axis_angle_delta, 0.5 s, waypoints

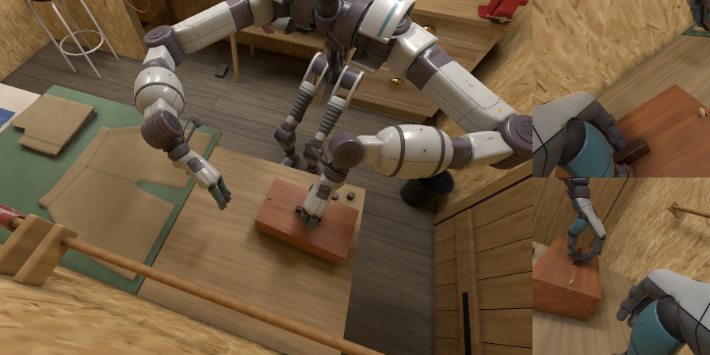R 784 42 959, 4 24 -97, 17 96 24, 52, tips 21 22 153, 30 94 155, 6 94 154. L 643 309 916, 0 -1 -100, -98 -22 0, 18, tips 20 -39 152, 29 -76 154, 6 -78 154. Camera 974 356 1690, -40 -27 -88, -59 81 2

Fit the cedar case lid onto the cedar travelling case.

right position: 0.0 0.0 0.0; rotation: -0.74 0.13 -0.66 0.1; gripper: 5.2; thumb: 0.0 0.0 0.0
left position: 0.0 0.0 -0.2; rotation: 0.37 0.92 0.14 0.2; gripper: 4.0; thumb: 0.2 0.9 0.0; index: 0.1 -1.3 0.0; middle: 0.0 -0.6 0.0
